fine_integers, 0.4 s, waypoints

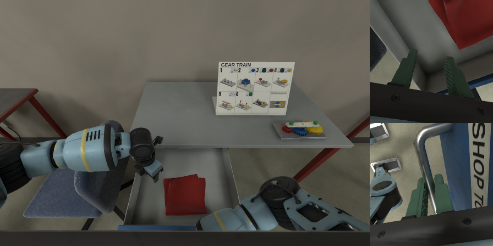R 196 8 692, 26 1 -97, 97 0 26, 12. L 400 134 849, -1 0 -100, -64 -77 0, 41. Base. Head 0 45. Camera 116 0 1429, 71 0 -71, 0 -100 0
19589,796,69181,20836,20871,2792,1175,39999,13391,84882,-29565,10613,168,4118,0,0,0,11,7865

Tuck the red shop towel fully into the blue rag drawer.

19686,697,69279,20967,20730,2800,44,41995,9577,80597,-31129,4184,112,3819,6,-1,0,14,7865
